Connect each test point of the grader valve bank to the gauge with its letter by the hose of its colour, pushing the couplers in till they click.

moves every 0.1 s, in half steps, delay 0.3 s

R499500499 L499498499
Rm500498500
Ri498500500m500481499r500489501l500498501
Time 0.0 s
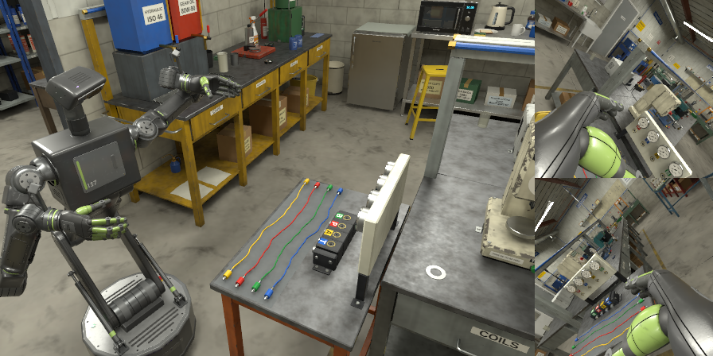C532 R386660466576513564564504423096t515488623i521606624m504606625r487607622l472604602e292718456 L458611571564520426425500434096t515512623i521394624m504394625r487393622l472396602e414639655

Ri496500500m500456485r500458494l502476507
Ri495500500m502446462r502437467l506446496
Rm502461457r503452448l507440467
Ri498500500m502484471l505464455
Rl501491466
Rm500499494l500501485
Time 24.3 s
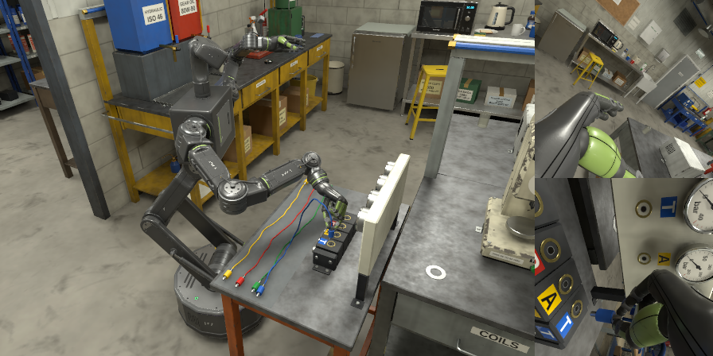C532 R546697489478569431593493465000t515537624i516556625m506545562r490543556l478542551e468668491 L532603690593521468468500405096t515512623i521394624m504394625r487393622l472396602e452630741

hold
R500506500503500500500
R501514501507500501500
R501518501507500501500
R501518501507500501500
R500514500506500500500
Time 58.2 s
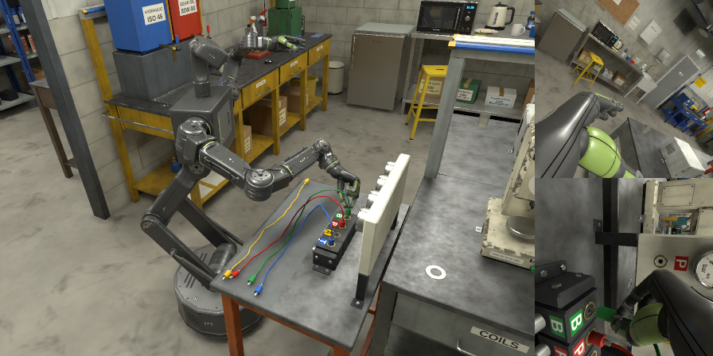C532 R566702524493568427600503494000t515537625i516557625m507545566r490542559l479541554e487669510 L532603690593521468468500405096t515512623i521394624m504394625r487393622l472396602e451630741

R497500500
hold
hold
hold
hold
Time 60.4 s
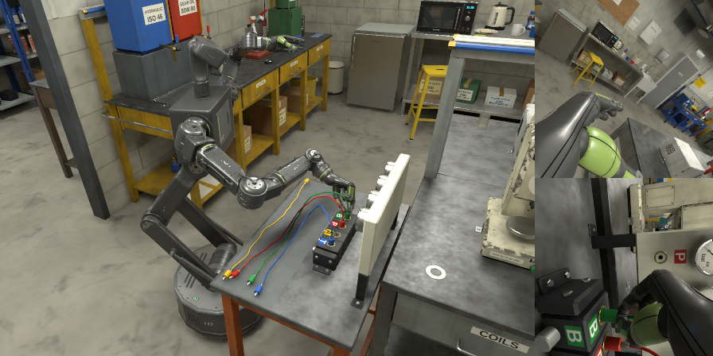C532 R564708524506571429599486494000t512541623i516559625m507545563r490543556l478542551e482675506 L531603690593520468468500405096t515512623i521394624m504394625r487393622l472396602e451629741

R503490497502500516500t503513495i502487495
R501490499500500508500
Rt500510497i500492497
Ri500492497
Rt500514495i501490497
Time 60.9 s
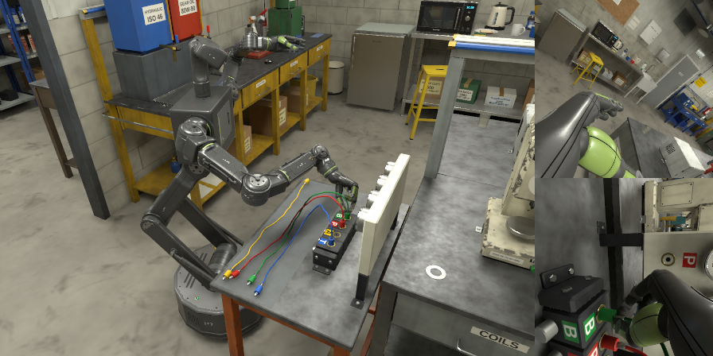C532 R565707523496572431600500494000t515538624i517557625m507545563r490543556l478542551e485673508 L532603690593521468468500405096t515512623i521394624m504394625r487393622l472396602e451630741

R497492500t499511496i501492497
R499486513t500504499i501497499e509488505
R498480528503502500500t500498500i500501500
R487478557515504495500t500496500i500504500
R475480581530508492500t500490501i499508501m500499503r500499502l500499501
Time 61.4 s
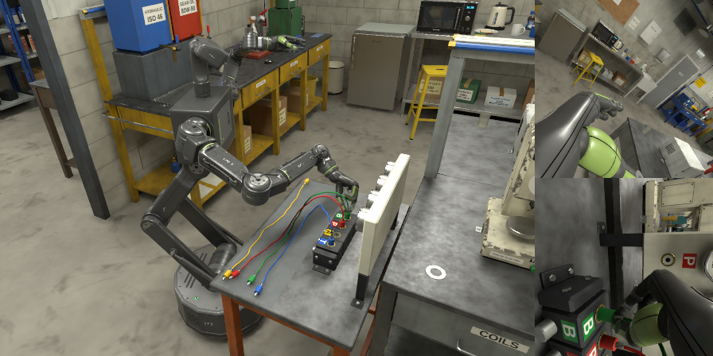C532 R565706524496572431600500494000t515538624i516557625m507545563r490543556l478542551e485672508 L532603690593521468468500405096t515512623i521394624m504394625r487393622l472396602e451630741

R465488586539510488500i499507500m500497504r500500504l501498505
R459496580546512486500t500495500m500499506r500499504l500499503
R456502572548514488500i499502500r500497504l501499505
R456502572546514486500m500500503r500498504l501499504
R457502573546514486500m500500502r500499505l501499504e487536507
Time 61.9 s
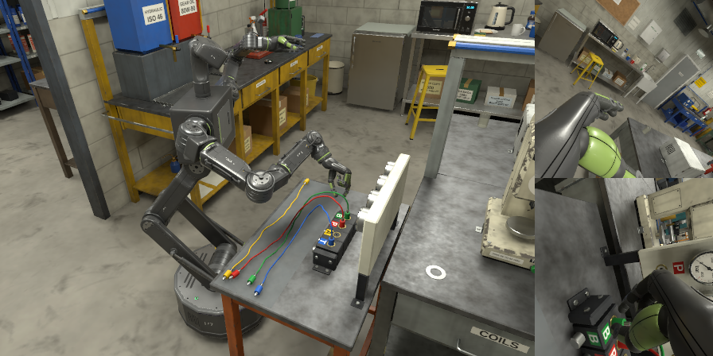C532 R560702543498586450599495487007t515531624i516563625m507542567r490543559l478540554e488673512 L532603690593520468468500405096t515512623i521394624m504394625r487393622l472396602e451630741

R456504574548512488500m500500502l500500502
R455506573548512488500m500500502l500500501
R456510572546514486500m499500502
R456522572546514486500m499500502
R456540574546512486500m500501502
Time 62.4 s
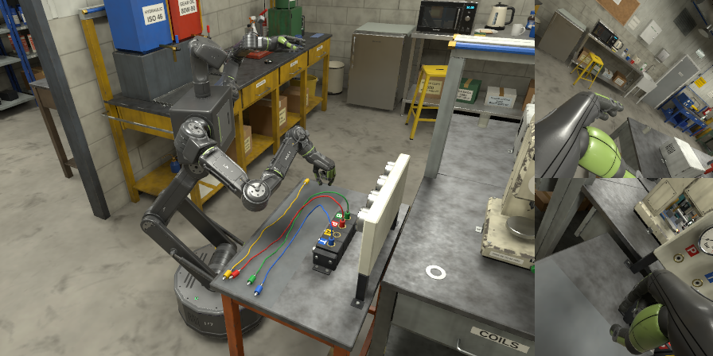C532 R549704565506599492596492472009t515529624i515565625m507543571r490540566l479539559e484683514 L532603690593521468468500405096t515512623i521394624m504394625r487393622l472396602e451630741

R456550574548512485500
R455554573548512485500m500501501e437570520
R456550569545512488500e437562520
R462546563541510489500
R470538551532508490500
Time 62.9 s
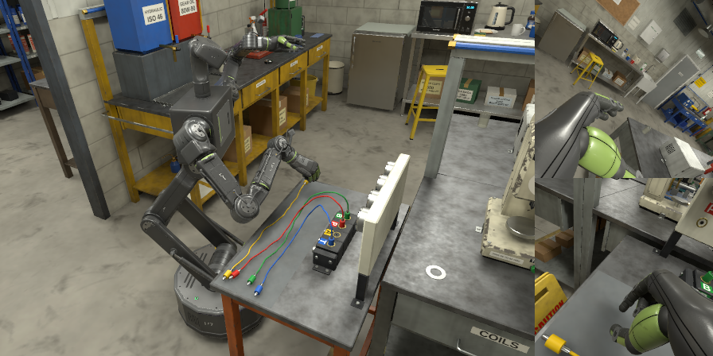C532 R538713587521592533590495458009t515529624i515565625m507543574r490540566l479539560e473701519 L532603690593520468468500405096t515512623i521394624m504394625r487393622l472396602e451630741

R477528536524506492500
R488514519514504497500
hold
hold
hold
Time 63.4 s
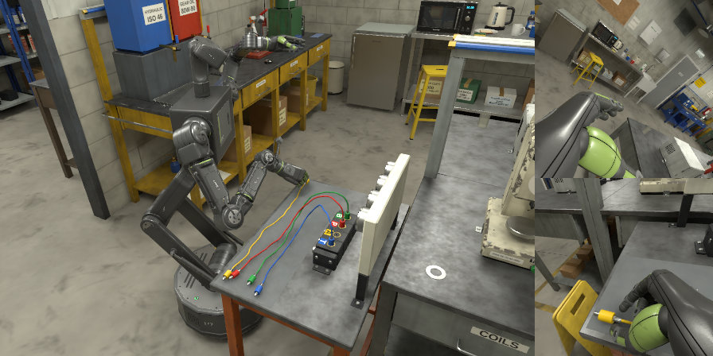C532 R530723602531576557587502450009t515529624i515565625m506543574r490540566l479539560e458715524 L531603690593520468468500405096t515512623i521394624m504394625r487393622l472396602e451630741

hold
hold
hold
R503500497
hold
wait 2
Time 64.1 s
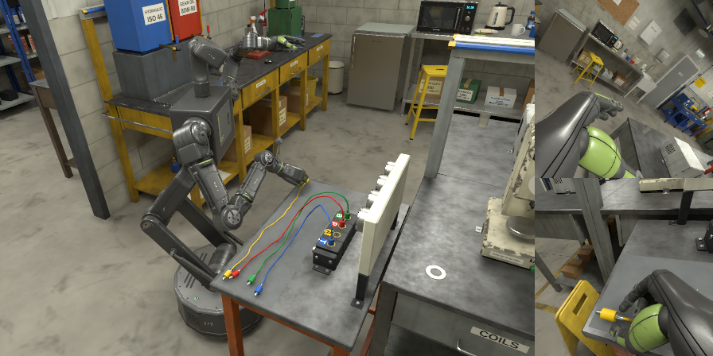C532 R530723602532575558586502450009t515529624i515565625m506543574r490540566l479539560e457716525 L531603690593520468468500405096t515512623i521394624m504394625r487393622l472396602e451629741

R503508497
R507518496499498499500
R511526497
R513526498500500500500
R510520498
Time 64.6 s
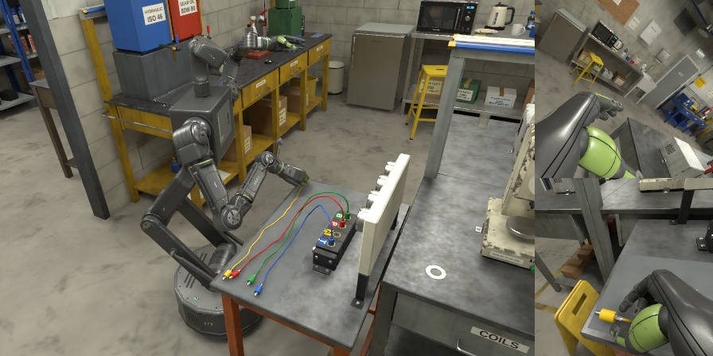C532 R531725602532575558587502450009t515529624i515565625m506543574r490540566l479539560e456716525 L531603690593520468468500405096t515512623i521394624m504394625r487393622l472396602e451630741

R507512498
hold
hold
hold
R499500499
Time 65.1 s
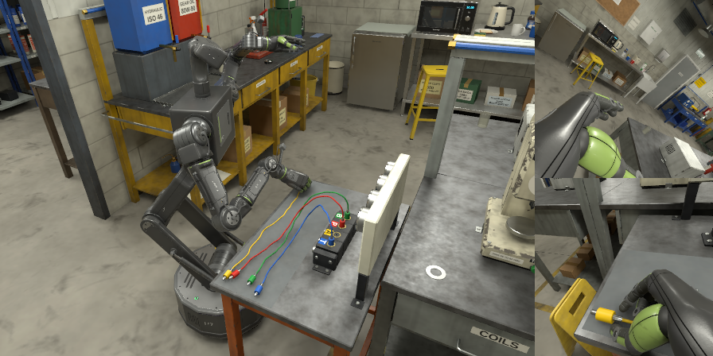C532 R534730602531576557587502450009t515529624i515565625m506543574r490540566l479539560e455716525 L531603690593520468468500405096t515512623i521394624m504394625r487393622l472396602e451630741

hold
R499500499
R497500500
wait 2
R499500499
hold
Rt500504500i501496500
hold
Ri500496500
Rt500503500i500496500
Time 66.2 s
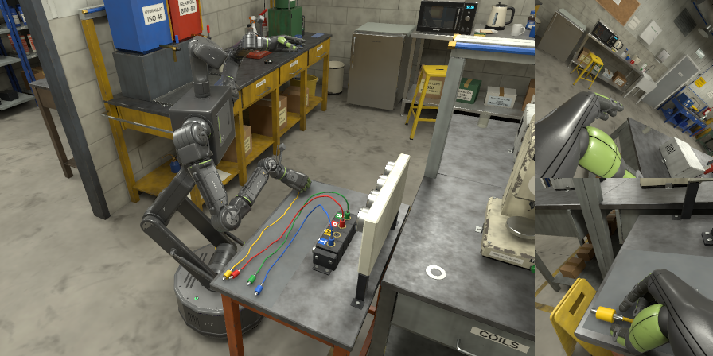C532 R533731602532575557587501450009t515529624i515565625m506543574r490540566l479539560e455717525 L531603690593520468468500405096t515512623i521394624m504394625r487393622l472396602e451630741

Rt499503500i500496500
Rt499503500i500495500
Rt499504500i500495500
Ri501495500
Rt500503499i501497499
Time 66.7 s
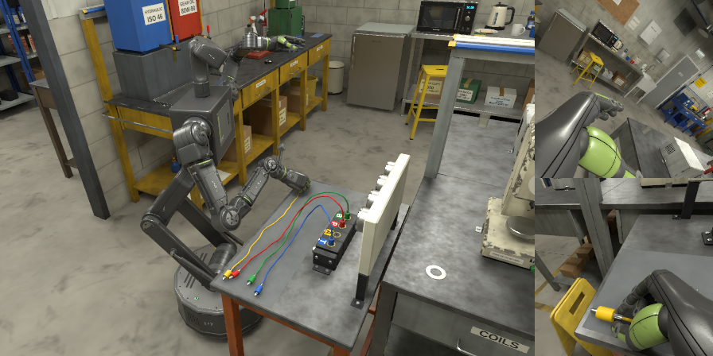C532 R533731602532576557587502450001t515535624i516559625m506543574r490540566l479539560e455717525 L531603690593520468468500405096t515512623i521394624m504394625r487393622l472396602e451630741

Rt500507498i501493497m500500498r500500498l500500498
R500498497t500508497i501492496m500500497r500500497l501500497
R500488497t500504498i500496498m500500497r500500497e508494497
R500474497m500500497r500500497l501500497e514492497
R499460499m500500497e518492501
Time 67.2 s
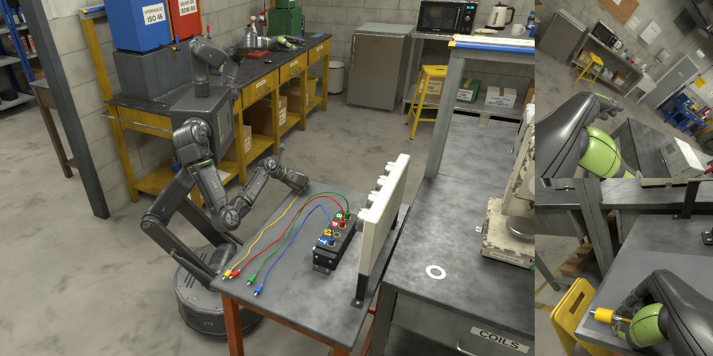C532 R533731602532576557587502450000t516536624i516556626m506544574r490540565l479539559e455717525 L531603690593520468468500405096t515512623i521394624m504394625r487393622l472396602e451630741

R500454500m500500497r500501498l500501498e521492504
R500468500
hold
R499496499
hold
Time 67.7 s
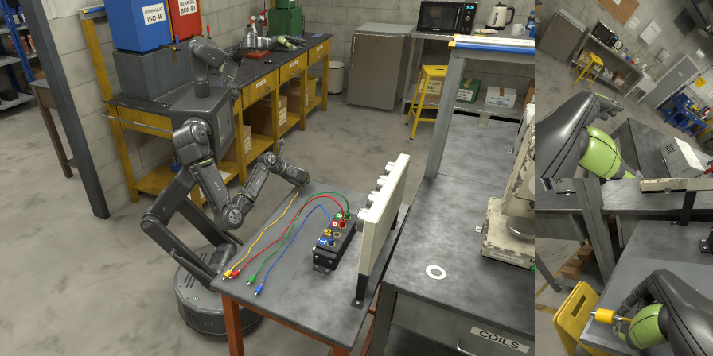C532 R533723602532576557587502450000t515536624i516556625m506544569r490540561l479540555e458715525 L531603690593520468468500405096t515512623i521394624m504394625r487393622l472396602e451630741

R500496494
R505480480504506501500
R512456464510514501500
R519432446514520503500
R523418430517524505500e521478481
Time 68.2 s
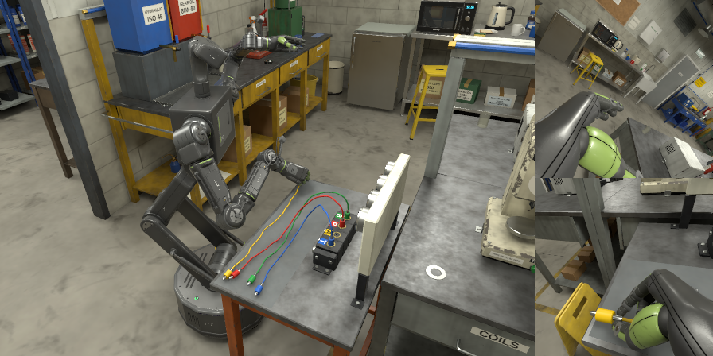C532 R533722601532576557587502450000t515536624i516556625m506544568r490541560l479540554e459714525 L531603690593520468468500405096t515512623i521394624m504394625r487393622l472396602e451630741

R524412426520526505500e528474480
R525412425520528505500e531474485
R525414425520528505500e531474491
R527416420520530505500t502505499m500500499r499501499e531472491
R530424415523532505500e528472491
